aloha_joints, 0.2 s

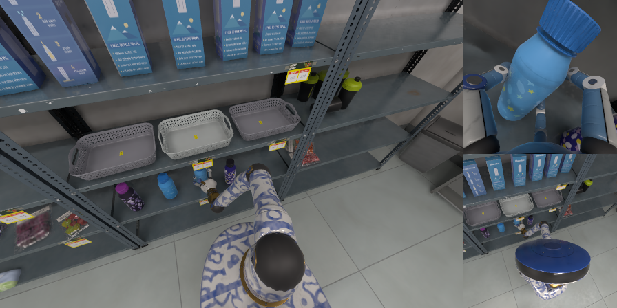R joints 22 106 33 85 -27 -76 55, 660 89 116, 98 9 -16, 9 -100 -1, 75, tips 0 -56 146, 32 21 146, -36 23 146. Torso joints 450. Base. Camera 14 126 1015, 62 -21 -75, -32 -95 0
[0.391, 1.857, 0.584, 1.485, -0.463, -1.319, 0.964, 0.53, 0.000, -0.056, 0.146, 0.032, 0.021, 0.146, -0.036, 0.023, 0.146, 0.450, 0.000, 0.000, 0.000]

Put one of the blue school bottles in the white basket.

[0.400, 1.851, 0.580, 1.501, -0.466, -1.328, 0.964, 0.43, 0.000, -0.037, 0.145, 0.027, 0.006, 0.143, -0.030, 0.009, 0.144, 0.450, 0.000, 0.000, 0.000]
